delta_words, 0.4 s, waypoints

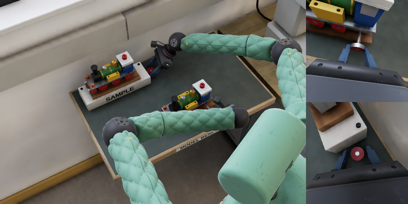R -72 1535 1303, -63 76 -14, -21 0 98, 54. L 202 1513 1027, -37 71 60, 85 0 53, 40. Base. Camera 1552, -3 81 59, 100 4 0

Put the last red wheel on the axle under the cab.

R right 0 tipaway 0 close 46 L right 0 tipaway 0 close 10 B500500500
